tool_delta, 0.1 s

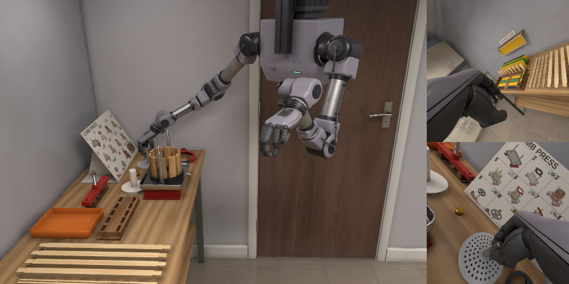R -388 755 1806, 0 100 -1, -98 0 -21, 7, tips 15 32 124, 21 55 126, 5 53 124, -11 40 61, -27 38 56. L 156 405 962, -18 95 -24, 72 29 63, 22, tips 15 -28 124, 22 -66 126, 5 -65 125, -11 -40 66, -27 -37 60. Base. Camera 815, -1 36 93, 100 3 0

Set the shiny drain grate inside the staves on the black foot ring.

R500500492500500500493t502520493i499487495m500493496r500500498l500500498 L500500500500500500499t500500500i500499500m500500500r500500500l500500500 B500500500
